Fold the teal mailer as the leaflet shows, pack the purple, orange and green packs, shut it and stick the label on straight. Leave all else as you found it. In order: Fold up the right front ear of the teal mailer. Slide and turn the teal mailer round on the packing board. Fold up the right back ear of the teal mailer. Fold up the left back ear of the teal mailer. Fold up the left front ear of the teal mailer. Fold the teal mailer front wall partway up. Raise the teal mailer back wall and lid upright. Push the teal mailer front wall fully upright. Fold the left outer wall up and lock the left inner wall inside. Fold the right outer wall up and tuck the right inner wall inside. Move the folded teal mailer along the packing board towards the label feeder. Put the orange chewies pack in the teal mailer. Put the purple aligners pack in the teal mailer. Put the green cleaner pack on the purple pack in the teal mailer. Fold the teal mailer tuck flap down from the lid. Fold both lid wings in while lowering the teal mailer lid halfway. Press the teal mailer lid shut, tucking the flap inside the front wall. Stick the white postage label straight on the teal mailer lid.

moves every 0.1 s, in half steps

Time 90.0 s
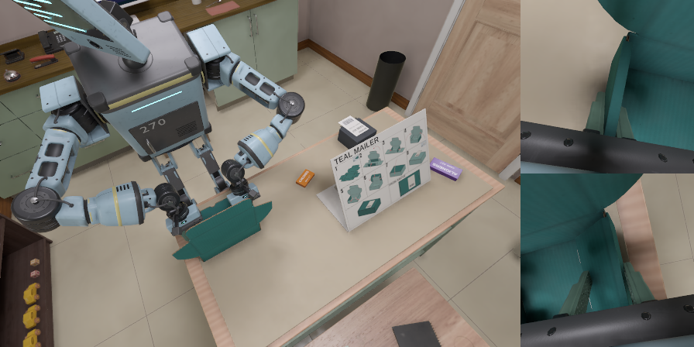C552 R423720345522594474413507452044e347636332 L472727367523588459412500452009e514658440

R510526481482500503500
R511530480479500497495
R511532479478502493500
R511530479480500493490
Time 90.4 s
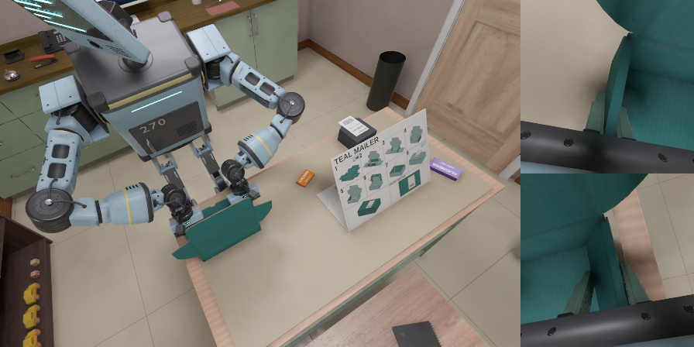C552 R424725341522588459412499452035e351640334 L472727367523588459412500452009e514658440

R501520481488500495481
R497508488497500497490e491500498
R495502489499500498490e493492498
R493500487498500501490e491492498
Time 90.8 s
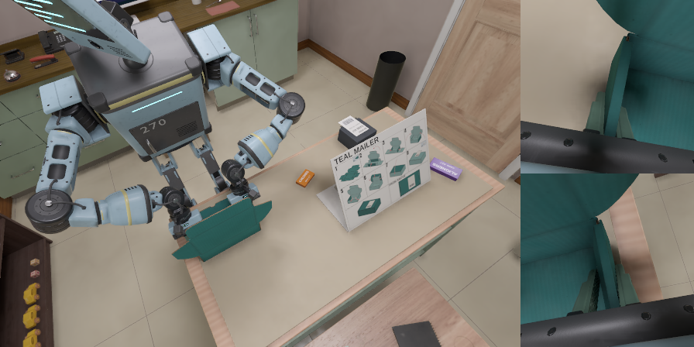C552 R423725340525586457413501451022e350641333 L472727367523588459412500452009e515658440

R495500487499502502490e494496500
R499502490499502502490
R500502492499502502491
R502502493501500502493
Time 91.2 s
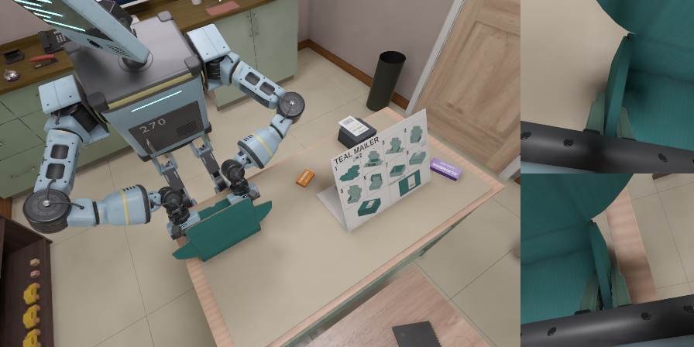C552 R422725339525586456413500451010e349640333 L472727367523588459412500452009e514658440

R505502495501500502494
R505502495500502500495
R507502494502502499495
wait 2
R507504496
R507508496
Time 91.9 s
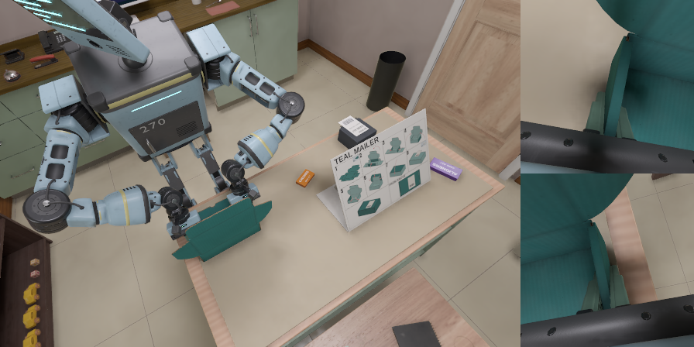C552 R422725339524586456413499451009e349640333 L472727367523588459412500452009e514658440

R507514496
R507520494
R507526494
R505532495
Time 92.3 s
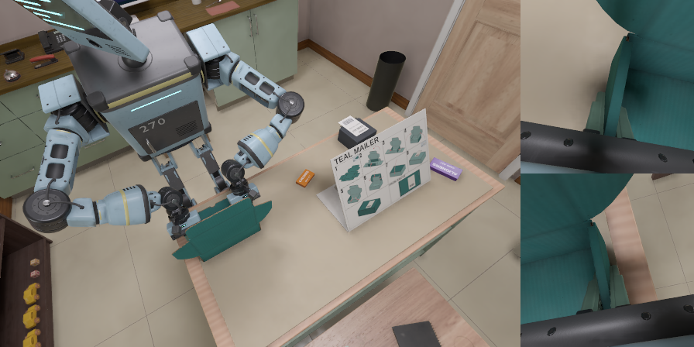C552 R422725339524586456413499451009e349640333 L472727367523588459412500452009e514658440

R505536495502502499510
R505534495502502499505
hold
R506510490
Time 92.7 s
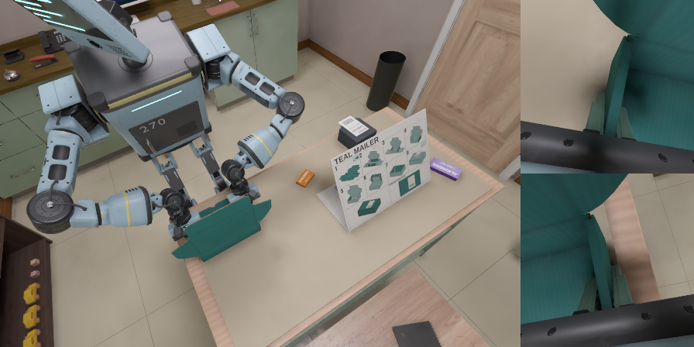C552 R422728339524587457413500451015e349642334 L472727367523588459412500452009e514658440

R504506491
R504510491
R504516491
hold
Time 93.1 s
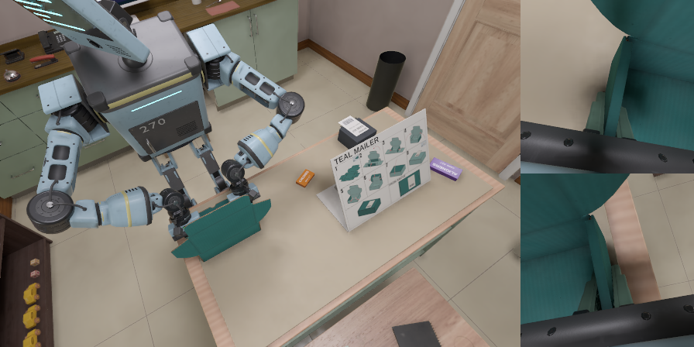C552 R422728339524587457413500451015e349642334 L472727367523588459412500452009e514658440

R504516491
hold
hold
R502508491498502499485 L506524498
R500502492 L506510500
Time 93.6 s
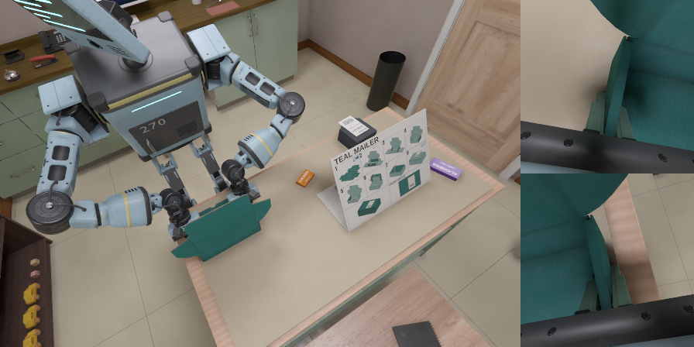C552 R422728339524587457412500452010e349642334 L472727367522589459412500452009e514658440

R500502494 L506508500
hold
hold
R501504496
hold
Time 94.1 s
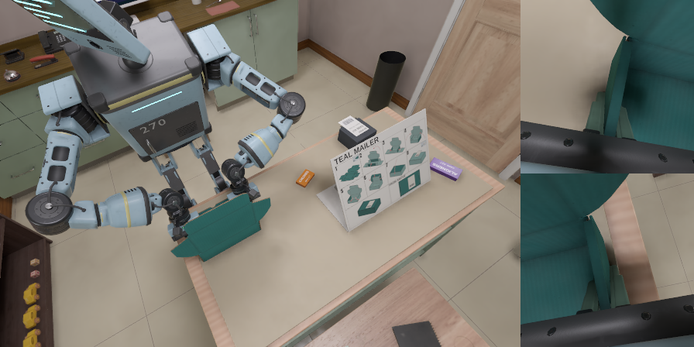C552 R422727339524587456413500451009e348642334 L472727367522588459412500452009e515658441

hold
R509484504500500500500 L515490511497498497500
R520468513500498500500 L525474524500498500500
R537470530502496499500e536486503 L540476543500496500500
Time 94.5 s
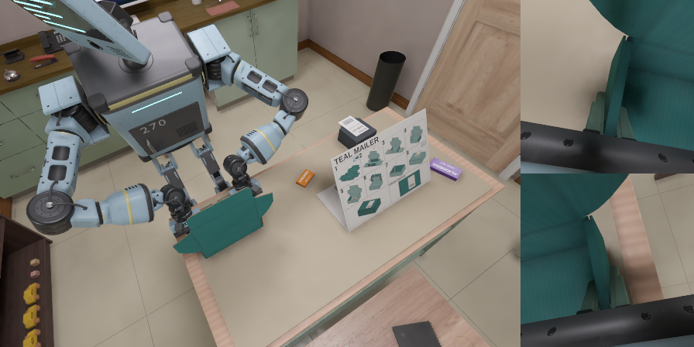C552 R425723341525586456414499450009e350641334 L476723370522588459413499451009e517656444

R551486545502496499500e554498509 L553490561502494499500e535480561
R559494551502494499500e562506515 L559498567501494498500e535478570
R558496549502494499500e558508518 L561498567501492498500
R558498549502494499500e557512520 L559502567501492498500
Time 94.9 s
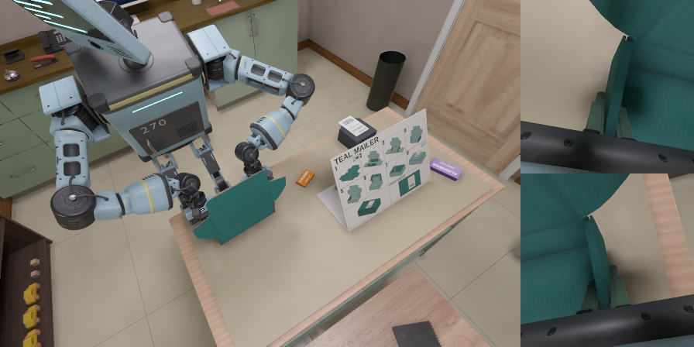C552 R437722351526586457416499446009e364641337 L486722382524588460415499447009e524652458

R559502551502494499500e558514524 L559504567501492498500
R559504551504494499500e557514529 L559506567501492498500
R559506551504494499500e556514531 L559508567501492498500
R556510549502494499500e554516531 L556512564501492498500
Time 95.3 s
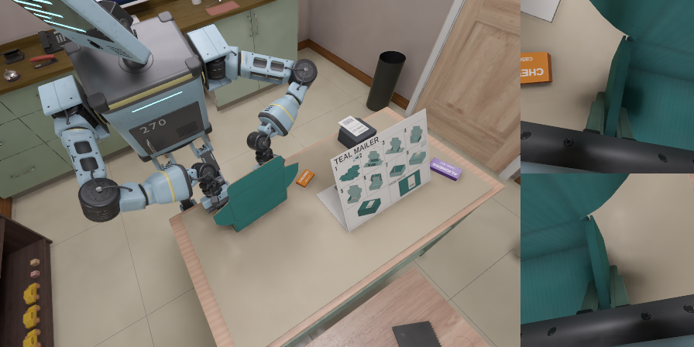C552 R452722364529586459419499441009e378644344 L499723397526589461418499443009e528647475

R549516545502496499500e545518532 L551518559501494498500
R529524525 L532526537
R510528506 L514530515
R497522497 L503526505501498498500
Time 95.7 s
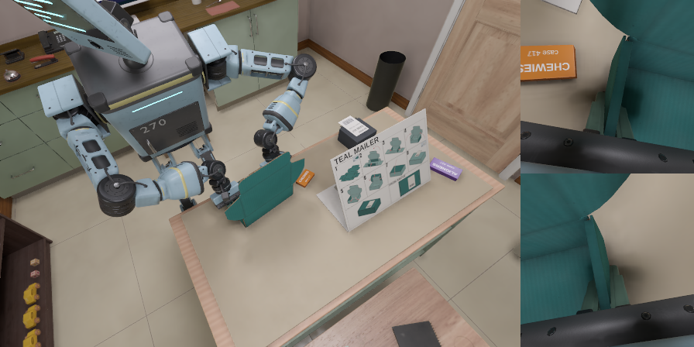C552 R458727369529587460420499440009e385649349 L504727404527589463419499441009e528647484

hold
hold
R498500494499500498510 L505506503497498497510
R498496494499500498519 L505504503497498497519
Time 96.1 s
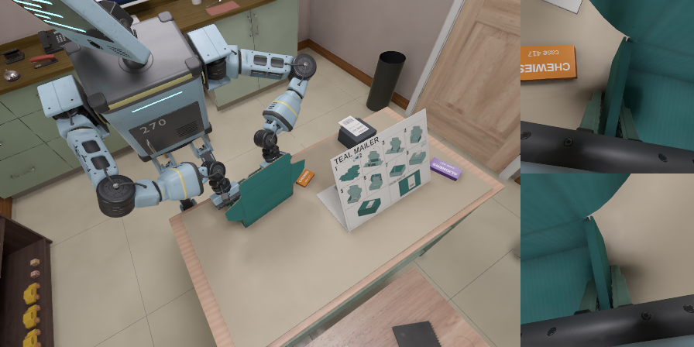C552 R457727369530587460420499440020e385649349 L504727404527589463420499441025e528647483

R498494494 L504502501
R500486500500500500507 L501494504499500498506
R491456515503500503500 L493458514500500500500
R480422528507502504505e494452483 L483418523502500501506
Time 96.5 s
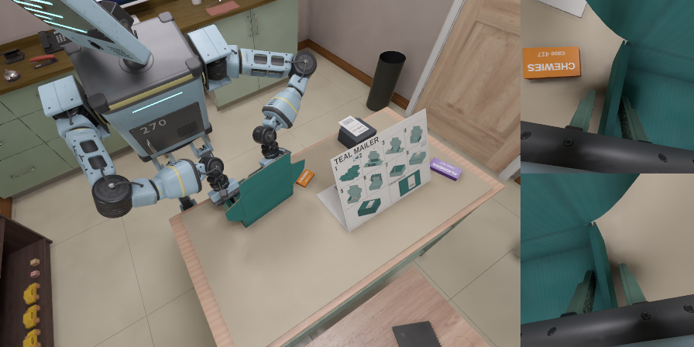C552 R456720371528588461420499440039e384647348 L503720406527589463420500440040e528645485

R473410532509502504500e494444483 L478400528505498503500
R470416528510504506505e492452486 L480400526505496503506
R464442513508514506500e486470487 L495400512503492503500
R460468496505524503505e482486488 L509400496503486505506
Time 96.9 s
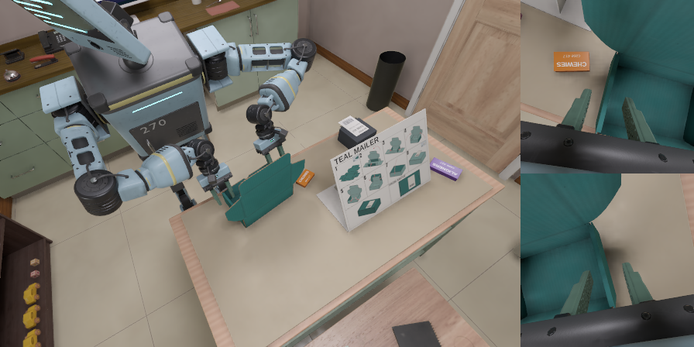C552 R449704375523591465416500446049e382636344 L501698410526591467422499437052e529637491

R455484487504530501500e478496487 L517400485502482506500
R452492483504532501505e474502486 L520400482502482506507
R452492482507534502500e471502485 L525400483502480506500
R449492480507534502505 L526406487502480506507
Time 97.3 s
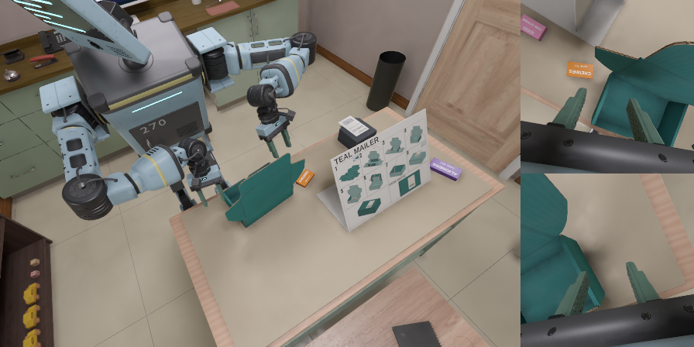C552 R438702371513592464405501469059e376636341 L505676406526592471432496426065e530629490

R447492481504536501500 L527420493500480506500
R448490483504536501505 L531430500499480504507
R448490483505536503500 L536448509501478504500
R448490483504536501506e466500488 L537464515502478506506
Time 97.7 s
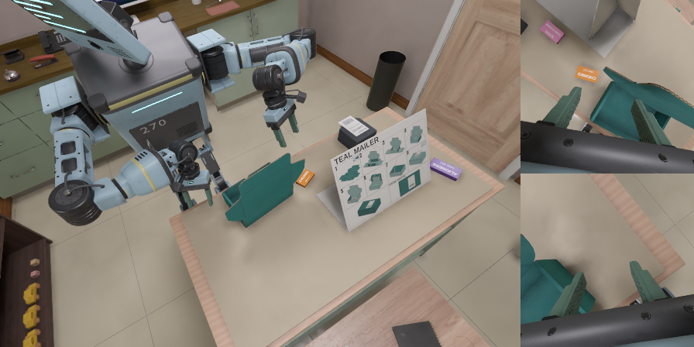C552 R427700367503594465400501496070e368637338 L512662407526593476445494417079e530625490

R448492483504536501500e463496487 L539478523500480506500
R448490483504536501505 L541486529499480504507
R448490483504536501500 L541490531502478506500
R452490483505534503500 L536492528502480506500
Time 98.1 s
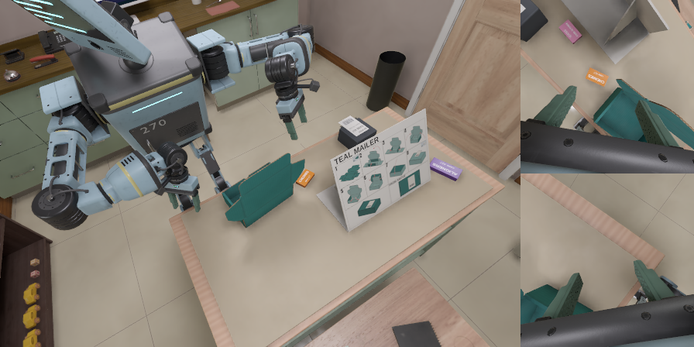C552 R415697363493595469403501524075e359637335 L521658413525595480459491409086e529624496

R470496489505522503500 L523496517501488502500
L508500506
hold
hold
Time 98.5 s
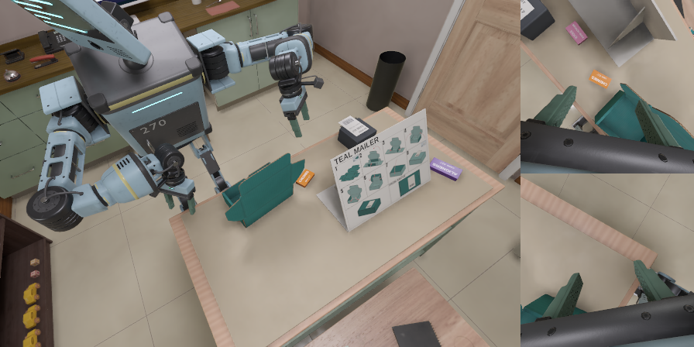C552 R413697363490595471405499530075e356637334 L523658415525595481462491408086e528624499

R500500500
hold
R499500502
R497498503 L500498500
R499498502
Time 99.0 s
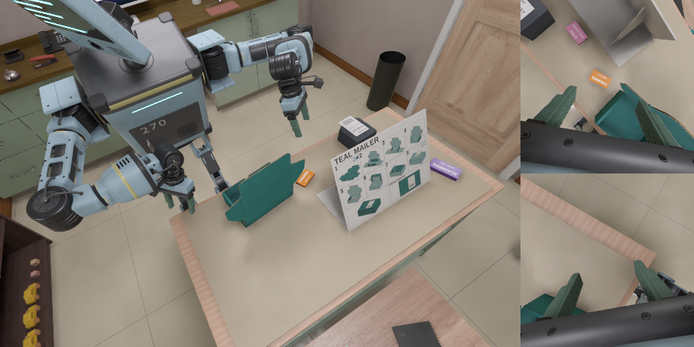C552 R412697363490595471404499530075e356637334 L523658415526595481462491408086e528624498

hold
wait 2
B500501500
B499503499
B499506497
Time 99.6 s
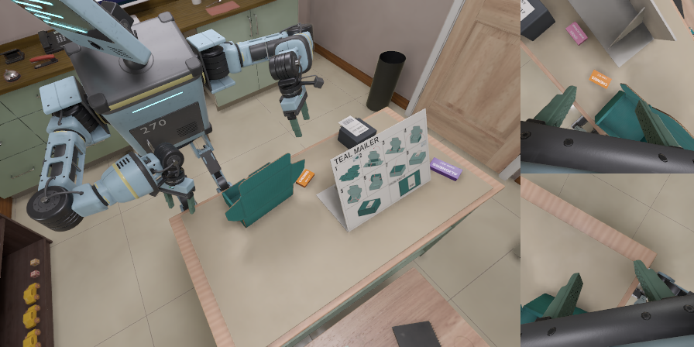C552 R413697363490595471405499530075e356637334 L523658415526595481462492408086e529624499

R501500502 B499509496
B498511496
B497514495
B497516493
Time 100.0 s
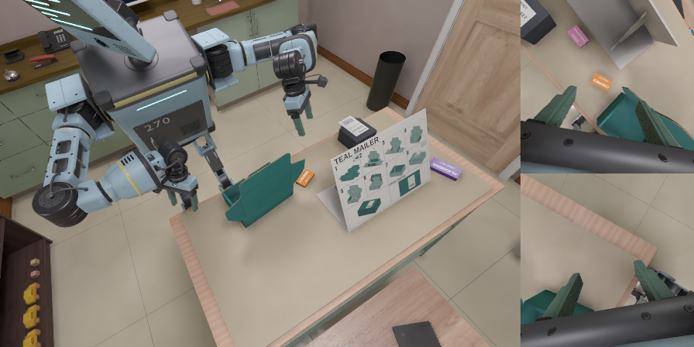C552 R415697366490595471405499531075e358637338 L526658416525595481461492408086e533624500

B497519492
B497521492
B496523491
B495526489
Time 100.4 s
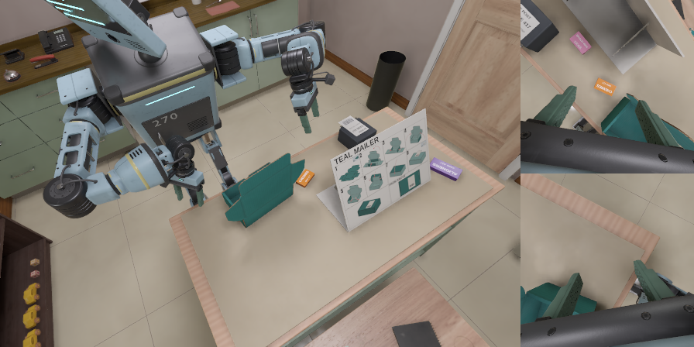C552 R420697371489595471406499533075e362637345 L532658419525595480459492409086e541624502

B495528488
B495530488
B495531488
B495532487
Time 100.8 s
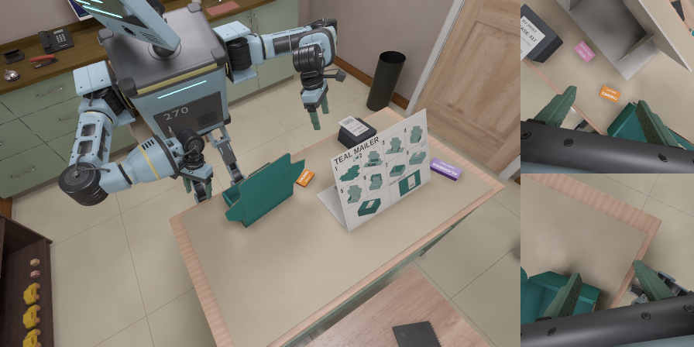C552 R427697379488595472407499537075e368637354 L541658422524595479455492411086e553624505

B494534486
B494536486
B494537485
B494538485
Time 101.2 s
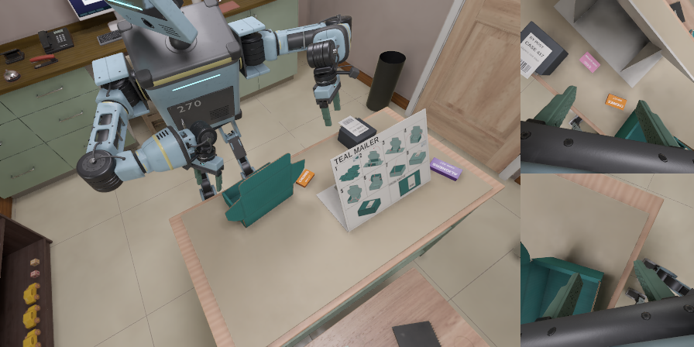C552 R436697387487595472409499541075e376637365 L551658425523595478451491413086e567624507

B494538485
B494539484
B493539484
B493539484
